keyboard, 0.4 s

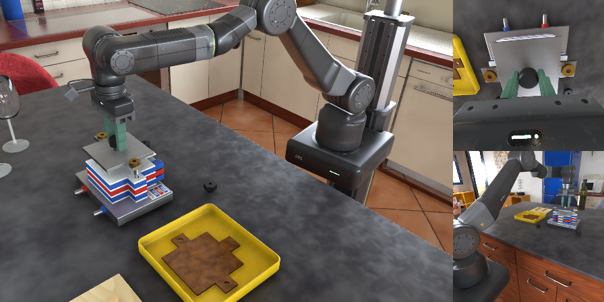R -238 481 791, -1 100 0, -67 0 74, 34. Base. Camera 628, 2 53 85, 100 -4 0

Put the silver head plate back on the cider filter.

> f6 s1 x34
